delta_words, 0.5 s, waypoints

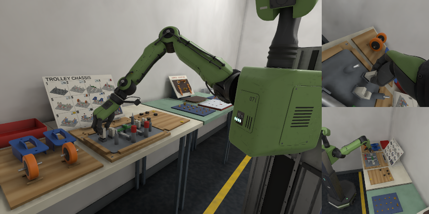R -238 311 711, -25 95 21, -59 3 -81, 9, tips 15 33 125, 25 57 125, 6 56 126, -11 43 56. Base. Camera 383, 2 26 97, 100 -6 0

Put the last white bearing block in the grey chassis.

R down 4 away 1 cw 1 close 9t501518494i498493497m499491496r500500500 B500500500
